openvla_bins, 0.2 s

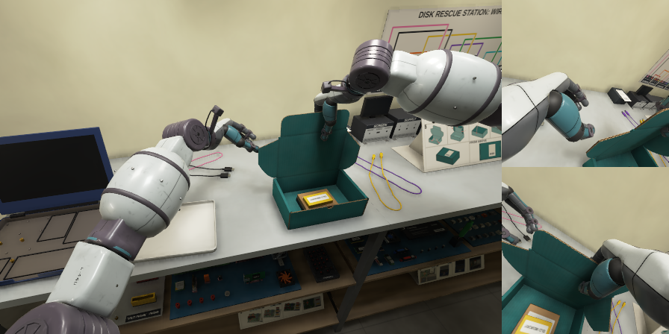R 223 -106 758, 2 81 59, -21 -57 79, 0, tips 22 45 154, 29 65 154, 6 66 155. L 4 -79 794, 81 35 47, 22 56 -80, 46, tips 21 -25 153, 30 -91 154, 6 -91 154. Base. Camera 586, -2 -81 -58

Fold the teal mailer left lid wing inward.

128 128 128 128 128 128 0 130 144 120 127 117 123 129 122 125 127 129 128 128 128 128 98 128 128 128 128 128 128 128 128 128 128 128 128
